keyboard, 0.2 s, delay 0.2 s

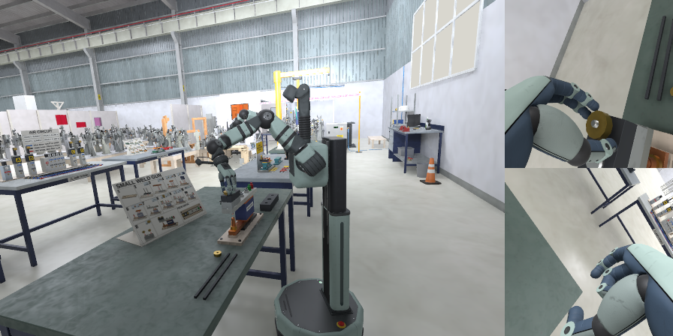R -200 205 1802, 0 100 0, -99 0 15, 26, tips 13 13 91, 13 66 91, 5 37 62, -8 34 55. L -121 292 1038, -1 100 -1, -60 0 80, 36, tips 13 -15 104, 20 -63 105, 5 -64 105, -8 -34 55. Base. Camera 518, -1 19 98, 100 6 0

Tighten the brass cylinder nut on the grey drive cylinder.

R> d1
